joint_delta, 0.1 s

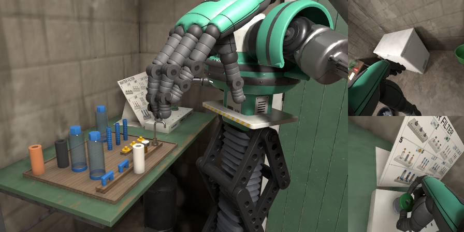R joints -48 14 61 108 22 -60 36, 35 -678 106, -9 -2 -100, 20 -98 1, 24, tips 16 20 107, 17 74 108, 6 45 63, -10 42 56, -22 42 51. L joints 21 70 16 112 72 -96 15, 418 426 462, 0 0 -100, -100 0 0, 96, tips 15 12 123, 21 -106 124, 4 -106 125, -13 -107 122, -28 -104 102. Torso joints 434. Base. Camera 587 703 542, -41 -86 -30, -90 43 1

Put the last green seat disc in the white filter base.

R501506507453510538482485t500505499i501495499m500500500r500500500l501500500 L500500500499500500499500
